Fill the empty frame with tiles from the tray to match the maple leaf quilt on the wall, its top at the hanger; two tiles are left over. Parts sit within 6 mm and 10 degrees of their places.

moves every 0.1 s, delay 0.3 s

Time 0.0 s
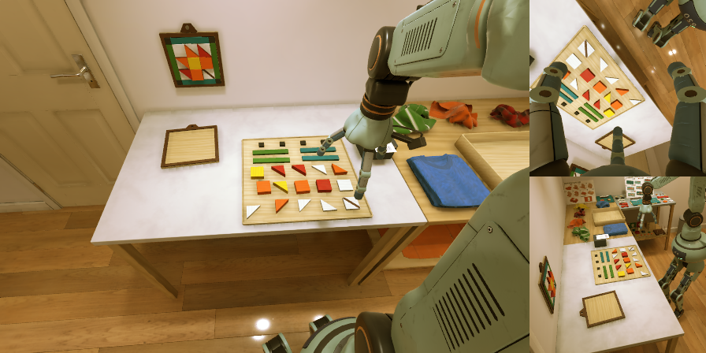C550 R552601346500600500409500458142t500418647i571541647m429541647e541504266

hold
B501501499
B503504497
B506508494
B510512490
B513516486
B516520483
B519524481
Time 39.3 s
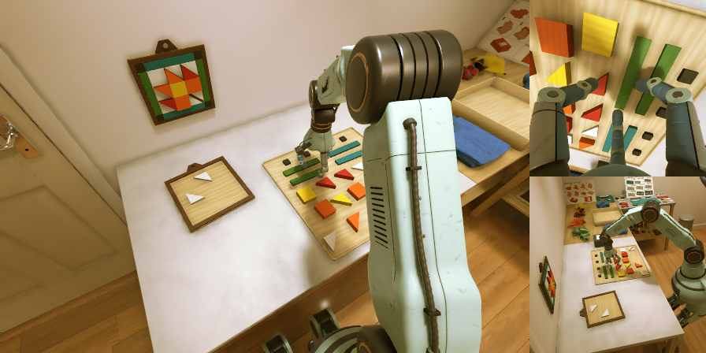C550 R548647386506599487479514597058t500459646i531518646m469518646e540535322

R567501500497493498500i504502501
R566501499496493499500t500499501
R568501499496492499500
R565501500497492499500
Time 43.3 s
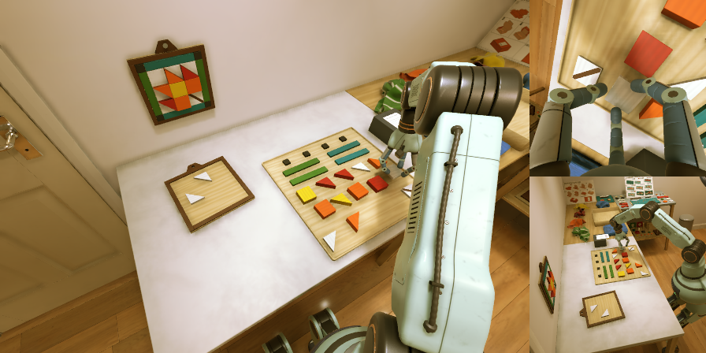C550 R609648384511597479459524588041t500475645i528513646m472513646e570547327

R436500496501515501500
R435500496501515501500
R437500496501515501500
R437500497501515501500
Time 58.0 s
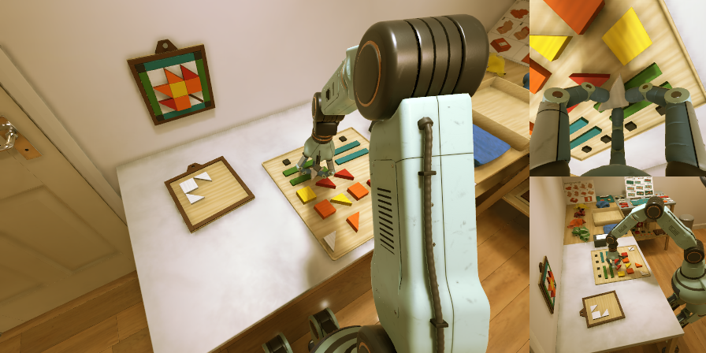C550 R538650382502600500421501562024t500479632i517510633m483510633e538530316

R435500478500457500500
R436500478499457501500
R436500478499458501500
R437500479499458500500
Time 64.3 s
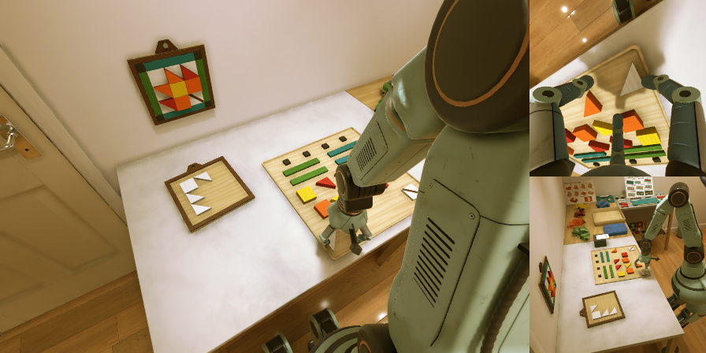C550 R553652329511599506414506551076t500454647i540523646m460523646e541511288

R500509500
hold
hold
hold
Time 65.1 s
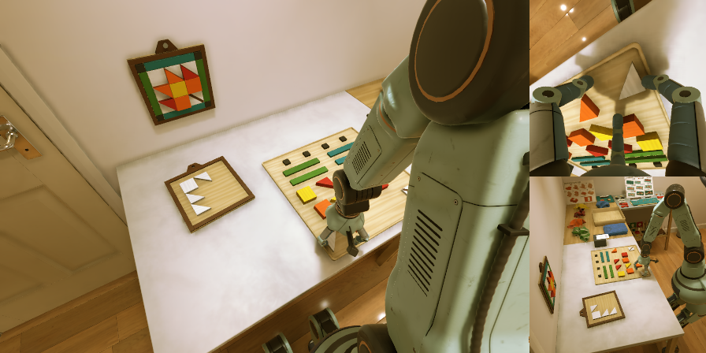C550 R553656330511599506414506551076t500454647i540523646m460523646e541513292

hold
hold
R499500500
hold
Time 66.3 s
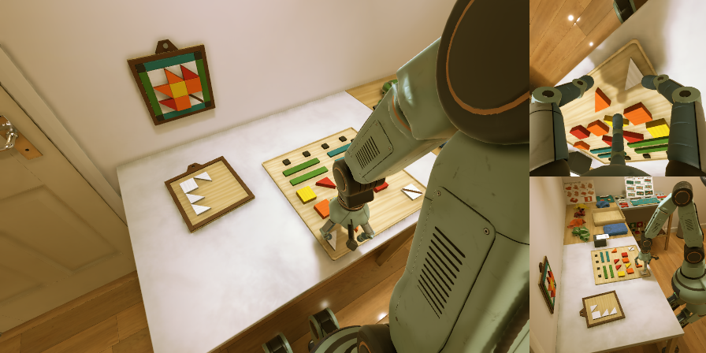C550 R554647329518598505425510566076t500454647i540523646m460523646e541509284

R500505497501508497500
hold
hold
hold
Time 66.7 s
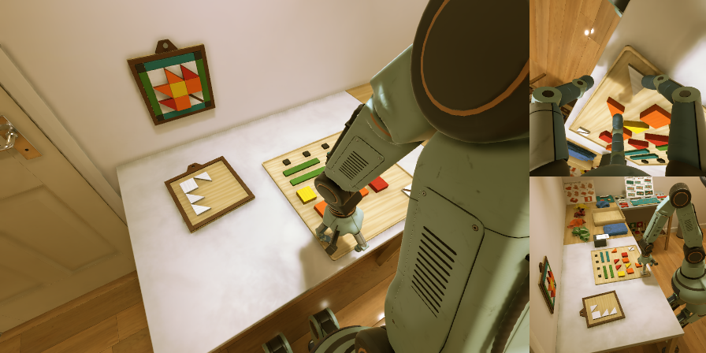C550 R554649325529596502448514584076t500454647i540523646m460523646e538510286

R499502501
R499505501
R499510500
R500513500
R500509500
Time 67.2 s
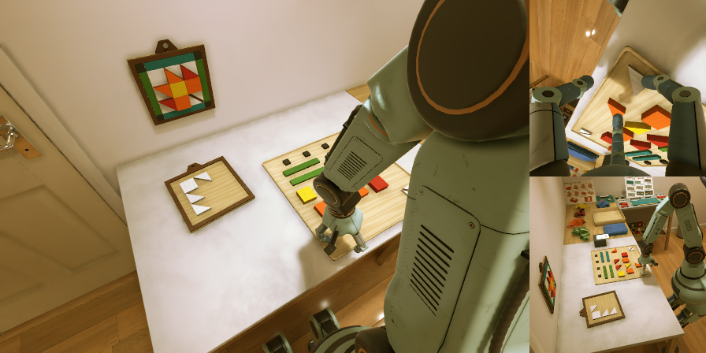C550 R554650325529596501449515585076t500454647i540523646m460523646e538511287

R500503500
hold
hold
R506500503
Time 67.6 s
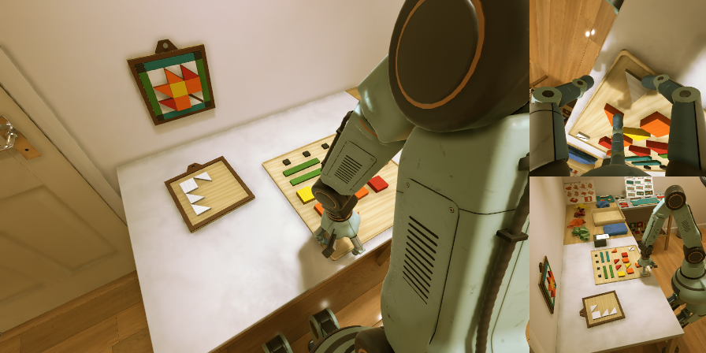C550 R554654325530596501449515585076t500454647i540523646m460523646e537513292

R510499506
R506497504
R500495500
R498496499
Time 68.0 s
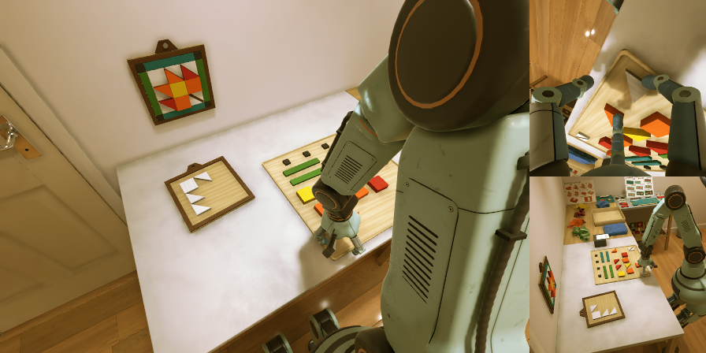C550 R555654326529596501449515585076t500454647i540523646m460523646e537513292

hold
R500500500
hold
R500498500500499500500t500505496i495497496m505497496
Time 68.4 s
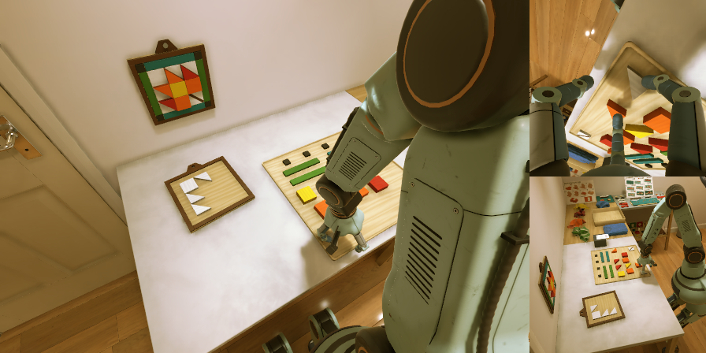C550 R556652327529596501449514585076t500454647i540523646m460523646e538513291

R499489500499495501500t500510492i489494489m510494489
R497482501497490504500t500512488i488494487m512493487
R494486502495480509500t500512489i490495490m510494490
R492495503493471512500t500509493i492496495m508495495
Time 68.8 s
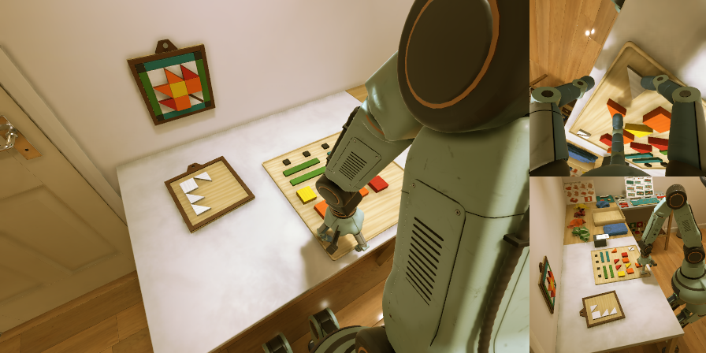C550 R556652327529596501448515584069t500457645i537521644m463521644e538512290

R491500504493466513500i497498499m503498499
R491502505495465513500i497498500m503498500
R492508504497471511500t500502500m502499500
R495518502499481508500t500494504i496498499m504498499
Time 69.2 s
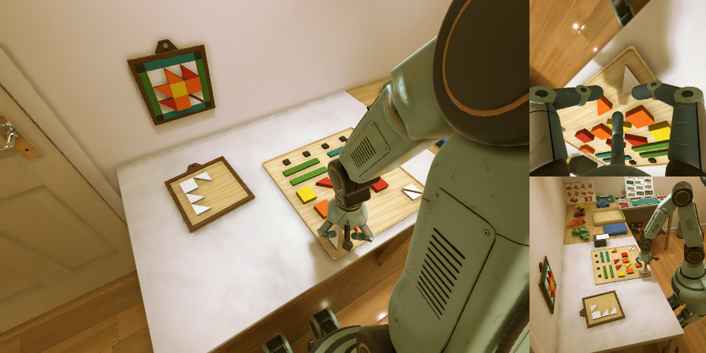C550 R553647328516599501422512561040t500471633i524514633m476514633e540509284

R498518501499491504500t500499500i493496497m507496497
R499509501500496502500t500503499i499500500m501500500
Rt500505498i502501501m498501501
R500500499500500500500
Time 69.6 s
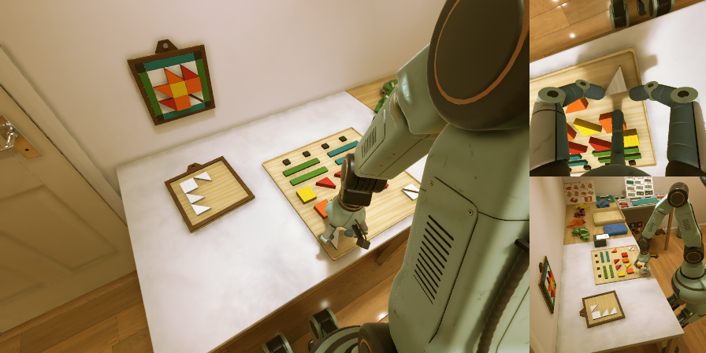C550 R550652329501600500404501530036t500470635i521512632m479512632e542511288

hold
R500500500
hold
R500506500
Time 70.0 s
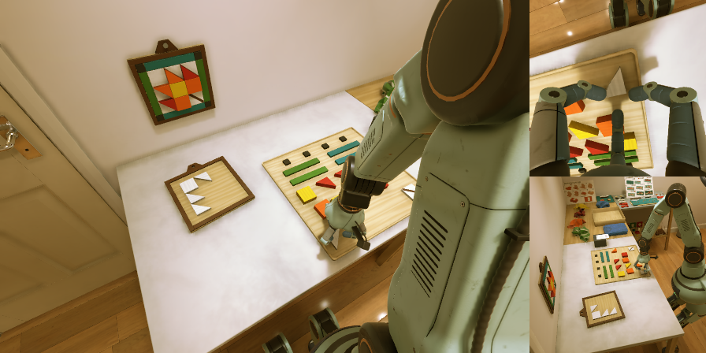C550 R550653329500600500404500528034t500474633i521513633m479512633e542512291

R501516501
R501519501
R501516500
R501511499
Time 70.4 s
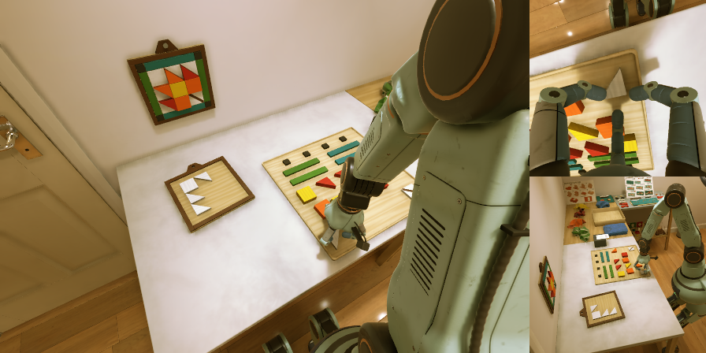C550 R550655329500600500404500528034t500475633i522513633m478512633e542513292

hold
R500501500
hold
Rt500501500i499499500m501499500
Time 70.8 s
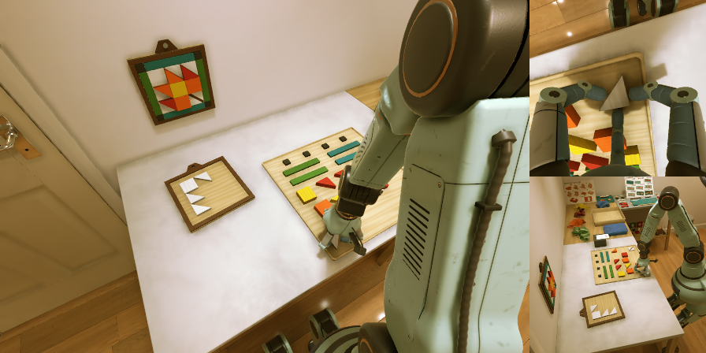C550 R550661329500600500404500528034t500475633i522513633m478512633e543517299

Rt500505500i496497500m504498500
R499500501
Rt500504500i495498500m505498500
Rt500503500i495498500m505497500
Rt500501500i498499500
Rt500500499i497498498m502498498
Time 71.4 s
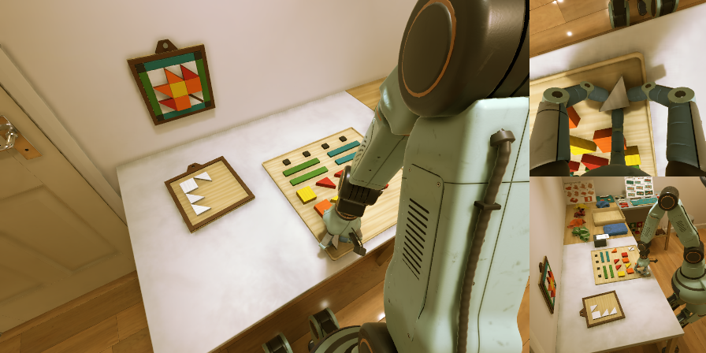C550 R550661329500600500404500528028t500478633i519511633m481511633e543517299

Rt500503497i494496495m506497495
hold
R500499500t500505498i493496496m507496496
R500497500t500506497i492495496
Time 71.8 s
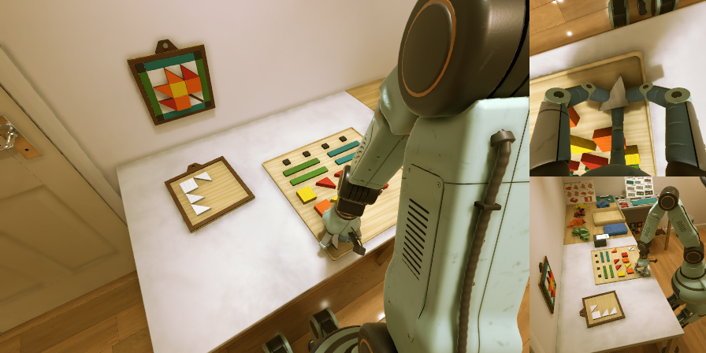C550 R550661329500600500404500528024t500479633i517510633m483510633e543517299

R500489500m507495496
R499478500500501500500t500507496i491494495m508494495
R488475507500506500500
R472479519500513500500
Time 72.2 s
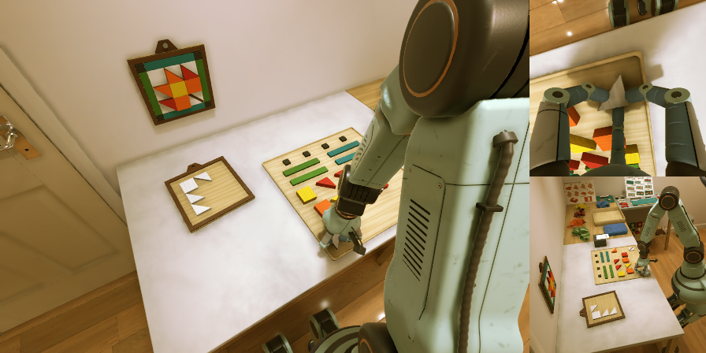C550 R550660329500600500404500528024t500479633i517510633m484510633e542516299

R458487529500518500500t500508496i491494493m509494494
R450495535500522500500
R446499538500525501500
R445501538500525501500
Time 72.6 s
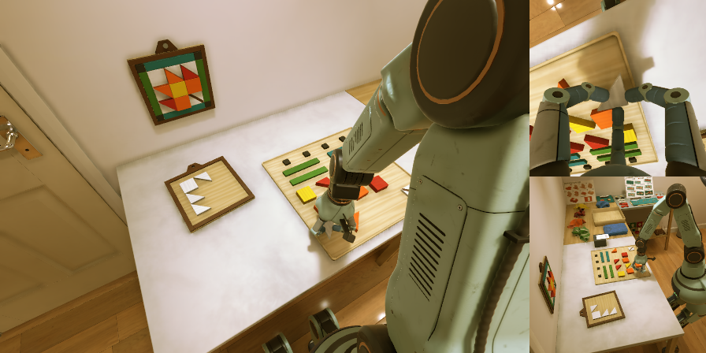C550 R542651335501600500408501540024t500479633i517510633m484510633e540512291

R445501538500525501500
R444501538500525501500
R445500538501525501500
R445500539501525501500i491493493m508493494
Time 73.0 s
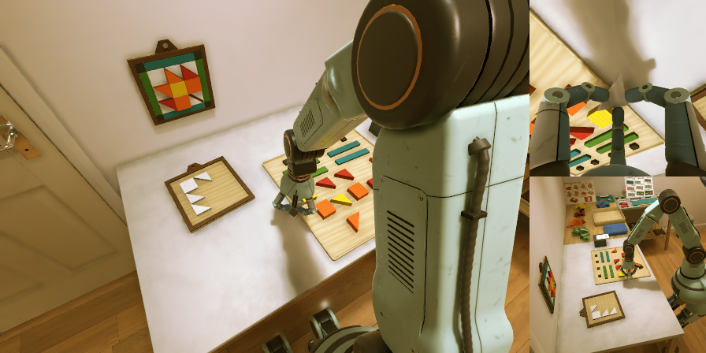C550 R519650351502600500428501570024t500479633i517510633m484510633e533517298

R446501538500525502500
R445501538500525502500
R445501538501525501500
R444500538501525500500
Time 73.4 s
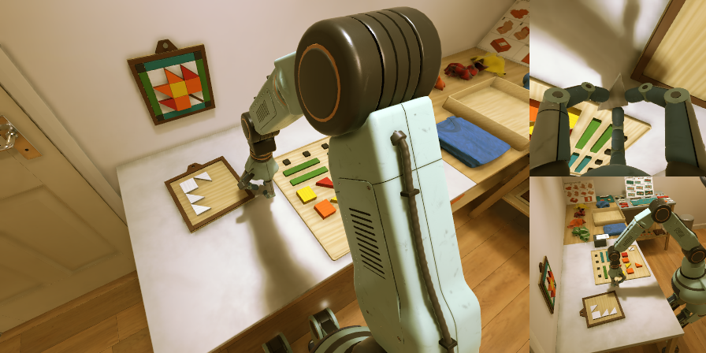C550 R496650368502600500459501591024t500479633i517509633m484510633e523527308

R446502538501524501500
R448504537501524501500
R460512528501519501500
R475521517501511501500
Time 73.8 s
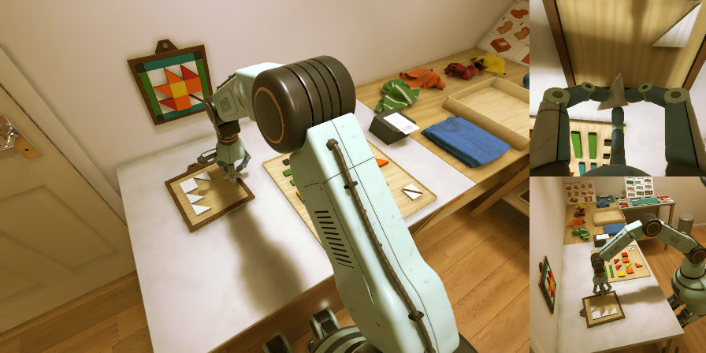C550 R472650384502600499495501600023t500478633i517509633m484510633e511542317

R489520508501505501500
R497510503
hold
Rt500508495i492493494m507493495
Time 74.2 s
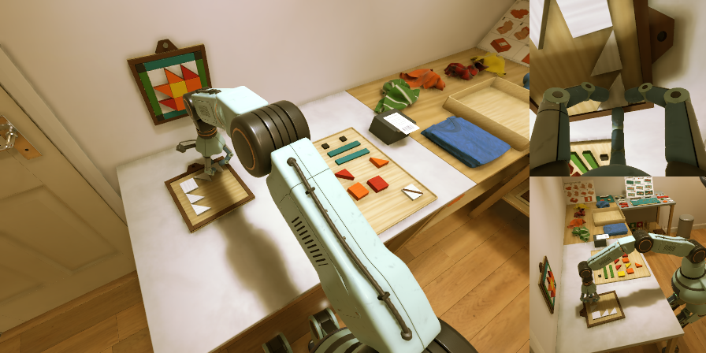C550 R458656394502600500518500598023t500478633i517509633m484510633e502562325

hold
R501501502499500500500
R503502504498500498500
R503505503
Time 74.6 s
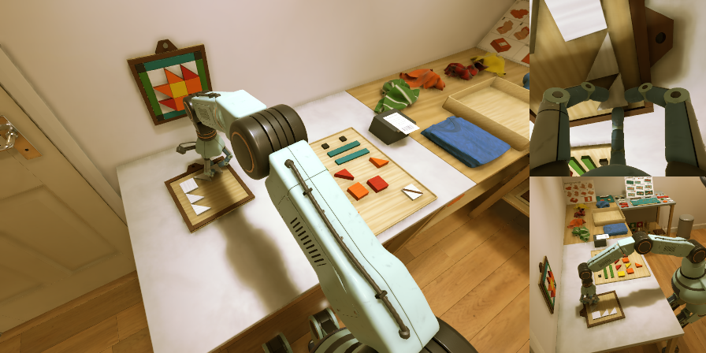C550 R457657395501600500519500598024t500478633i517509633m484509633e501565326

R501509501499500499500
R500508499
R500504498
R499501498
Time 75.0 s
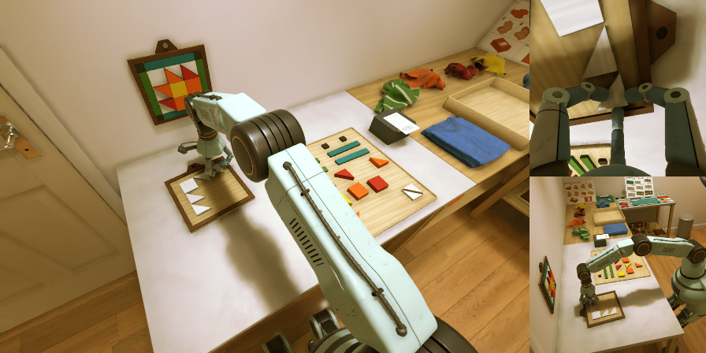C550 R458659396503600498519501598024t500478633i517509633m484509633e501568327

hold
R500500499
hold
Ri493493495m506493495
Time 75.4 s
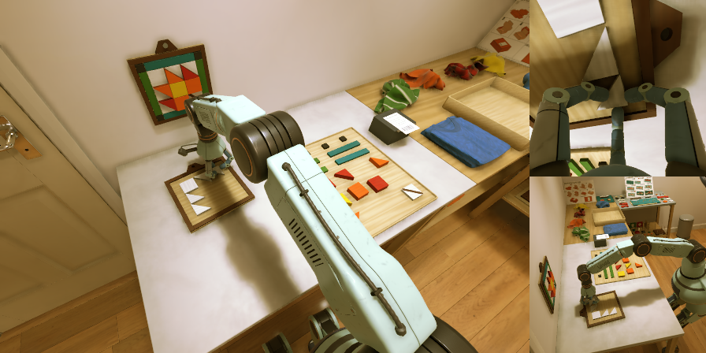C550 R458660395503600498519501598024t500478633i517509633m484509633e500569327

Rt500504498i497497498m503497498
Rt500499500i501500500m499500500
Rt500497500i502501500m498501500
Rt500495500i504502500m496502500
Ri506504500m494504500
Ri504503500
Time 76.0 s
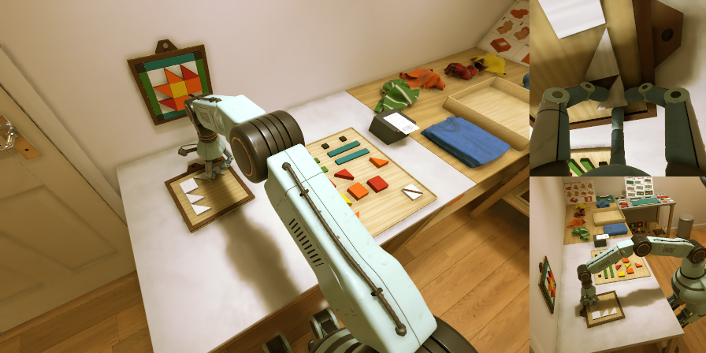C550 R458660395503600498519501598024t500478633i517509633m484509633e500568327

Rt500500499m497502500
hold
hold
hold
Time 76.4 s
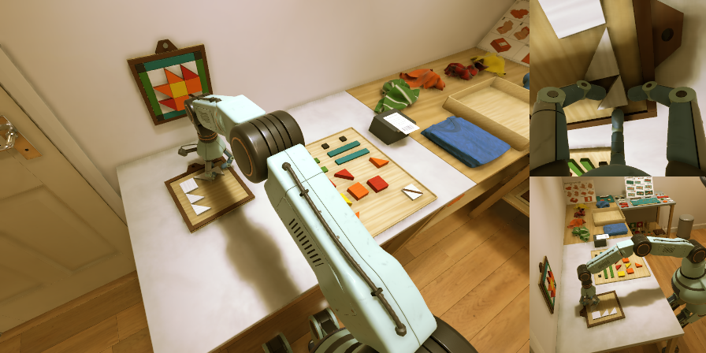C550 R458660395503600498519501598035t500473633i522512633m478512633e500568327

R500492500
R500484500501500501500
R500481500501500502500
R501483500501500502500
R500490500501500501500
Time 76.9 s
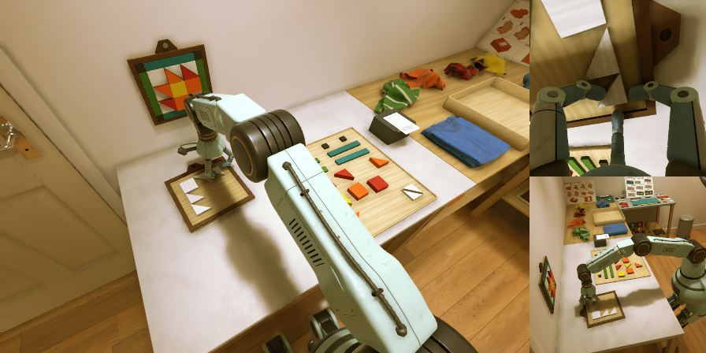C550 R458658395503600498519501598036t500474632i522513633m477513633e501568327

hold
hold
hold
Rt500498502i502501502m498501502
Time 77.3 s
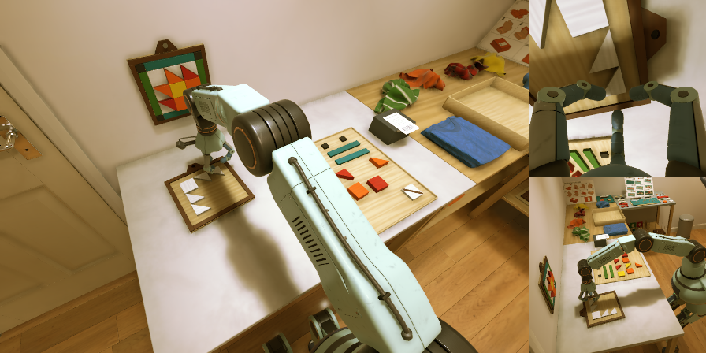C550 R458652395500600500519500598036t500474632i522513633m477513633e502562325

Rt500488509i512507510m488507510
Rt500466516i530517516m470517516
Rt500455512i540523512m460523512
Rt500458504i536521504m465521504
Ri523513498m478513498
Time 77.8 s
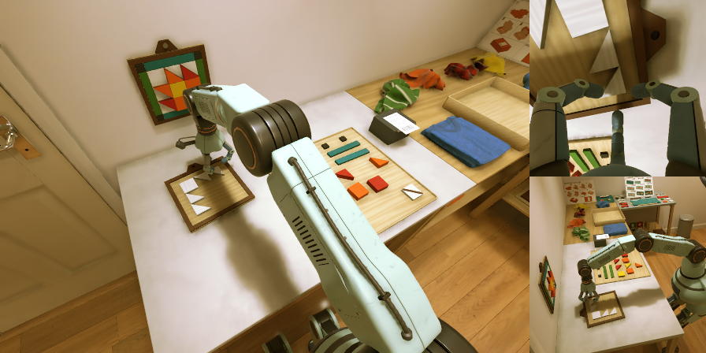C550 R458652395500600500519500598050t500467639i529516639m471517639e502562325

Rt500489498
hold
hold
R508490501499497500500t500513501i490494500m510494500
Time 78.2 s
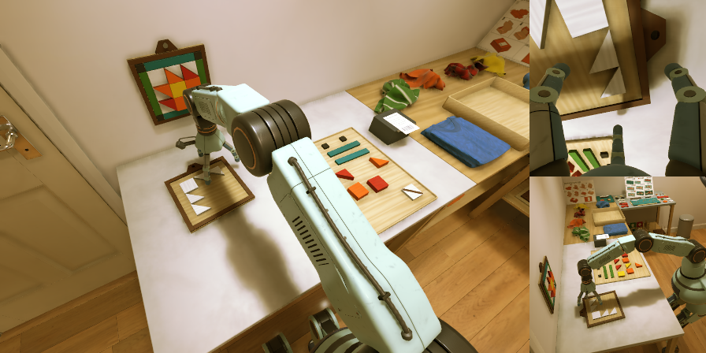C550 R458652395500600500519500598142t500420647i569540647m431540647e502562325

R519482502498494499500t500514500
R538487505496488498500i491495500m509495500
R554496508495483498500t500506499i491495499m508495499
R563500509493480498500t500505500i491495500m509495500
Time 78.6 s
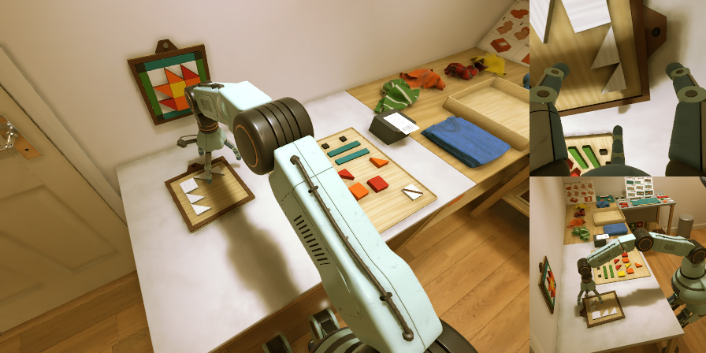C550 R460649395501600499516501599134t500425647i565537647m435538647e503561325

R564500509492480498500t500505500i491495499m509495499
R563500509492480498500t500506500i490495500m510494500
R563500509493480498500t500507500i490494500m510494500
R563501509492480498500t500508500i489494500m511494500
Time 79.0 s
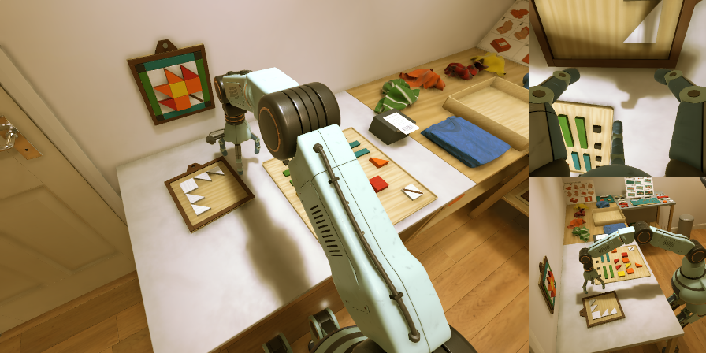C550 R484647398504600491491509599110t500435647i554531647m446531647e512556327

R558503508492481499500t500508500i490494500m510494500
R543510506494486499500t500508500i490494500m510494500
R526516503497492499500t500508500i490494500m510494500
R511512502499496500500t500508500i489494500m510494500
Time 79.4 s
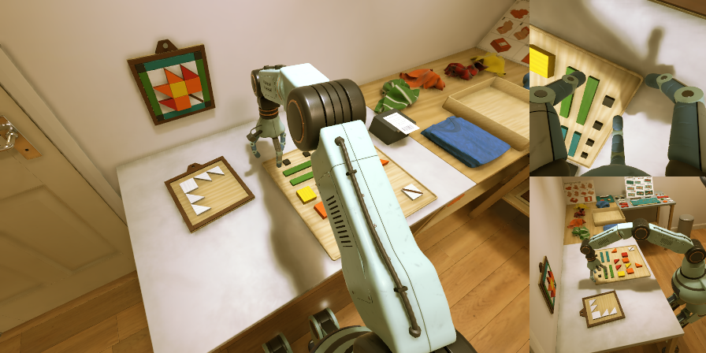C550 R511647401510598482462521590086t500444647i542524647m458524647e523556332

Rt500511500i489494500m511494500
Rt500512500i489494500m511494500
Rt500512500i490494500m510494500
Rt500512500i495497500m505497500
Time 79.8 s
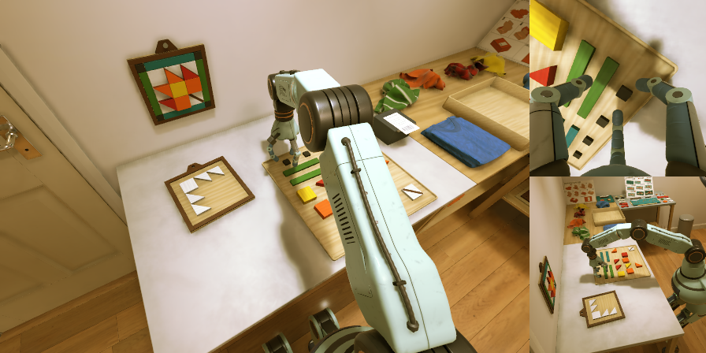C550 R521652403512597479452524584062t500454647i530518647m469518647e529561335

Rt500512500i496498500m504498500
Rt500504499i498499499m502499499
Rt500503498i493496497m507496497
Rt500503500i499499500m501499500
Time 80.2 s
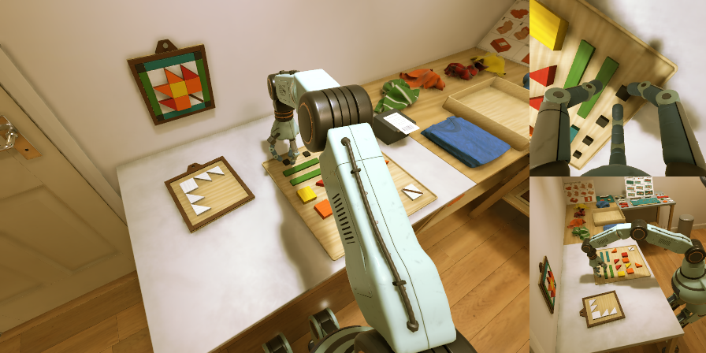C550 R521652403512597479452524585036t500469647i521512647m479512647e529561335

Rt500505499i495497498m505497498
Rt500508498i492496497m508495497
Rt500500501i502501501m498501501
R500501500t500499501i502501501m498501501
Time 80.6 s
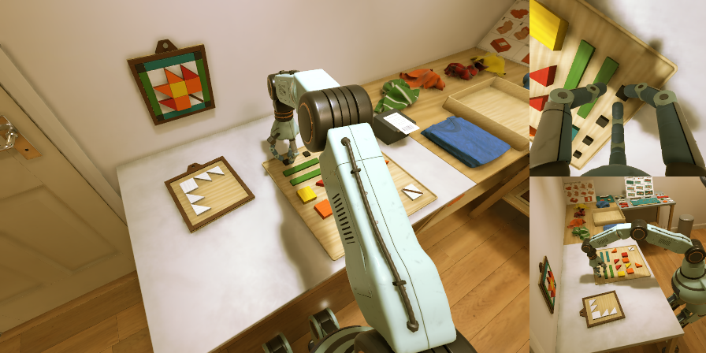C550 R521652403512597479452524585027t500475646i517510646m483510646e528561335

R502507502t500499502i507504503m493504503
R504516505i504502501
R503515505
hold
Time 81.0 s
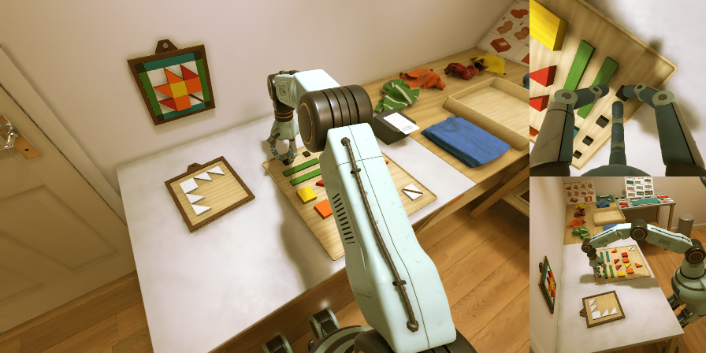C550 R521652403512597479452524585023t500477646i516509645m484509646e528561336

hold
hold
R501500500t500503500i498499500m503499500
Rt500505500i496498500m505497500
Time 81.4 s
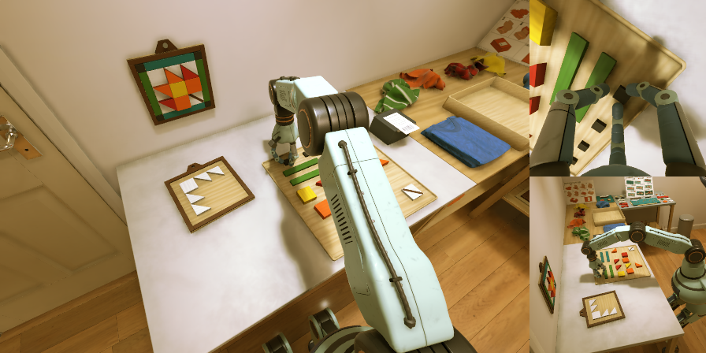C550 R522657404512597479452524585028t500478647i519511646m481511647e529565337

Rt500505500
Rt500505500i496498500m505497500
Rt500504500i496498500
R500498501t500502499i497498499m504498498
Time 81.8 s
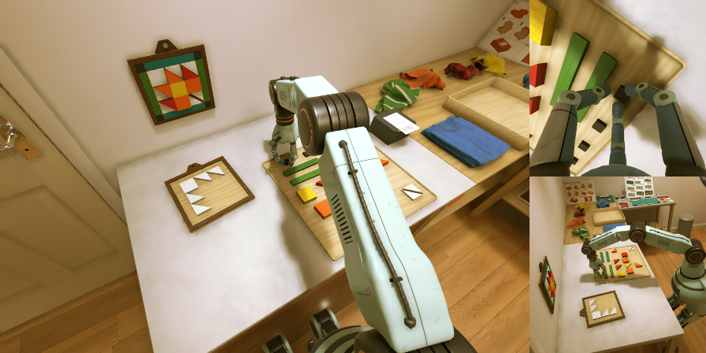C550 R522657404512597479452524585022t500482647i517510646m484510647e529564337

R499487500500499499500t500504498i493496497m507496496
R496476500500496500500t500501500i496498499m503499499
R479476499501484502500t500500501
R461484498502471504500i495500499m503501500
